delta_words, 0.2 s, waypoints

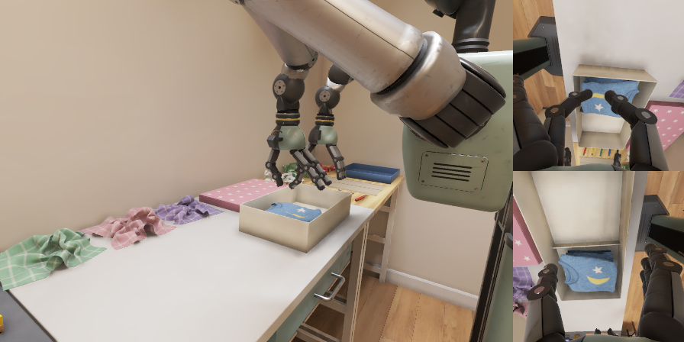R 213 170 913, -3 100 -3, 84 0 -54, 126, tips 0 -74 146, 23 75 147, 0 73 147, -23 75 146. L 85 167 719, 5 100 6, -83 1 55, 17, tips 0 18 145, 23 -102 129, 0 -17 147, -23 -102 129. Base. Camera 352, 1 19 98, 100 -5 0

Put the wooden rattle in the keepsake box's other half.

R right 3 away 9 tipaway 0t500498499i500500500m500501500r500499500 L open 1t500501500i500500500m500500500r500500500 B500500500
